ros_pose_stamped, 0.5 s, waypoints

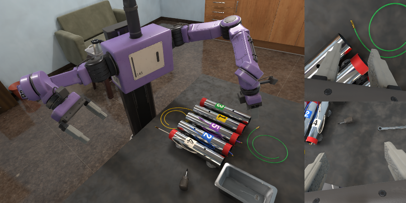R 411 -393 308, 58 40 -71, 57 -82 0, 94. L 608 205 125, 16 21 -96, 79 -61 0, 46. Base. Camera 881 -415 737, -67 36 -65, 56 82 -13
right_pose: {position: {x: 0.4108, y: -0.3930, z: 0.3084}, orientation: {x: -0.881, y: -0.278, z: -0.367, w: 0.113}}
right_gripper: {position: 0.0940}
left_pose: {position: {x: 0.6082, y: 0.2054, z: 0.1252}, orientation: {x: -0.890, y: -0.436, z: -0.120, w: 0.061}}
left_gripper: {position: 0.0465}
base: {forward: 0.0000, left: 0.0000, turn_left: 0.000}

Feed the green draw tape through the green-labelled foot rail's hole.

right_pose: {position: {x: 0.4108, y: -0.3930, z: 0.3084}, orientation: {x: -0.880, y: -0.278, z: -0.367, w: 0.113}}
left_pose: {position: {x: 0.6282, y: 0.2187, z: 0.0919}, orientation: {x: -0.676, y: -0.723, z: -0.094, w: 0.102}}
